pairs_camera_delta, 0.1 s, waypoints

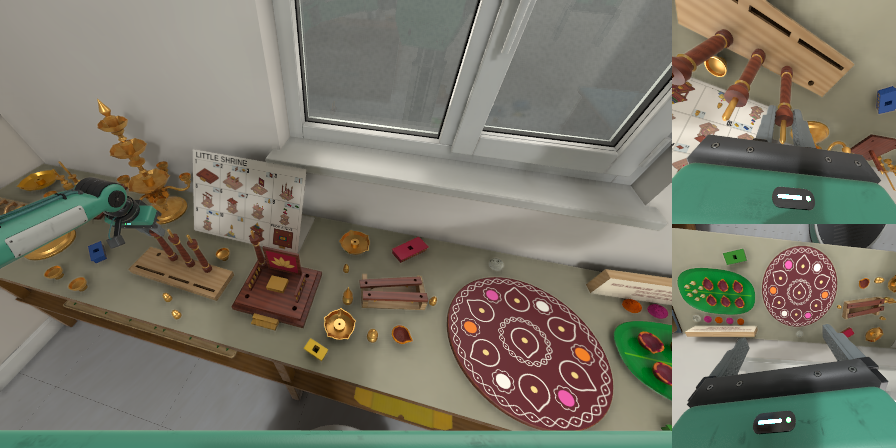R 587 -15 364, 0 68 73, -100 0 0, 110. L -535 23 818, 0 43 90, -100 0 0, 24. Base. Head 0 47. Camera 774, 0 -68 -73

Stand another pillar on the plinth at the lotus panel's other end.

R: position x=+1 y=+0 z=+0 rotation rx=+0.1 ry=+0.0 rz=+0.0 | L: position x=+2 y=-39 z=-41 rotation rx=-0.1 ry=-0.2 rz=+0.0 grip=-24 | base forward=+0 left=+0 turn_left=+0.0 | head pan=-0.1 tilt=+0.0
